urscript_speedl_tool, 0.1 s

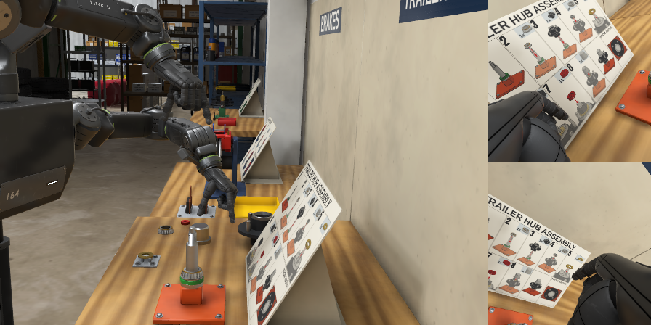R -112 139 1070, 0 100 0, 93 0 -37, 61, tips 13 -11 103, 13 89 104, 5 36 63, -9 34 56, -18 32 50. L -57 398 1248, -17 95 -27, -89 -3 44, 54, tips 13 6 104, 12 -85 105, 5 -36 62, -8 -33 55, -18 -33 50. Base. Camera 1368, 1 21 98, 100 -2 0

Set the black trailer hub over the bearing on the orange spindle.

speedl(in_tool([0.000, 0.000, 0.000, 0.00, 0.00, 0.00]), a=5) # right
rq_move(63) # right
set_thumb([0.000, 0.000, 0.000]) # right
set_index([0.000, 0.000, 0.000]) # right
set_middle([0.000, 0.000, 0.000]) # right
set_ring([0.000, 0.000, 0.000]) # right
set_little([0.000, 0.000, 0.000]) # right
speedl(in_tool([-0.216, 0.004, -0.050, 0.10, -0.31, -0.36]), a=5) # left
rq_move(85) # left
set_thumb([0.000, 0.000, 0.000]) # left
set_index([0.000, 0.000, 0.000]) # left
set_middle([0.000, 0.000, 0.000]) # left
set_ring([0.000, 0.000, 0.000]) # left
set_little([0.000, 0.000, 0.000]) # left
set_base([0.000, 0.000, 0.00])
